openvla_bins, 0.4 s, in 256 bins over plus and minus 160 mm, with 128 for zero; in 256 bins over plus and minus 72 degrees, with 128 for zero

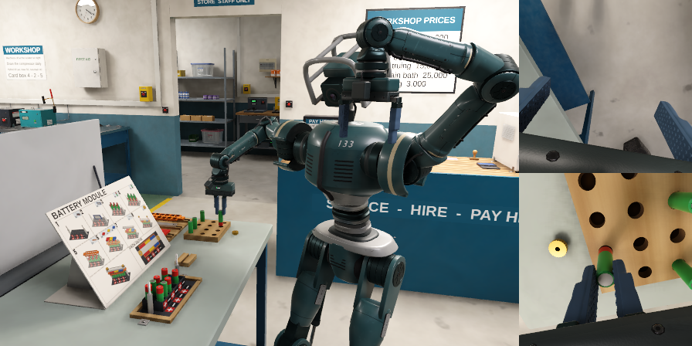R -158 156 1577, -1 97 24, -98 -6 21, 17. L 234 -83 849, -1 97 23, 68 18 -71, 110. Base. Camera 610, 1 -97 -23

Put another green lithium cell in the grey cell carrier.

118 118 73 128 128 128 0 128 128 128 128 128 128 255 128 128 128
